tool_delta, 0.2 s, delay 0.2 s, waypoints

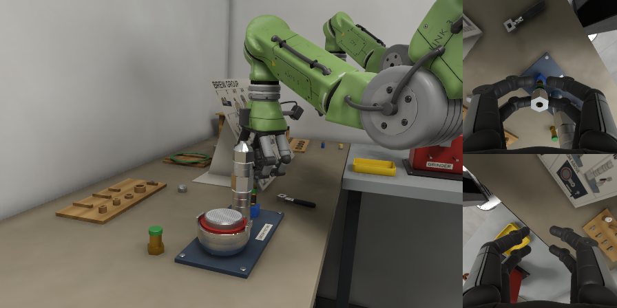R 318 116 1137, 0 100 0, -47 0 88, 31, tips 18 -23 146, 18 24 147, -18 24 147, -18 -24 147. L 65 199 683, 1 100 1, 45 0 -89, 16, tips 19 16 131, 18 -16 130, -18 -18 131, -18 18 131. Base. Camera 287, 1 22 97, 100 -3 0

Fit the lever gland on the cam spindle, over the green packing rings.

R500500500500499500501t500500500i500500500m500500500r500500500 L500500516500500500499t500500500i500500500m500523487r500477486 B500500500
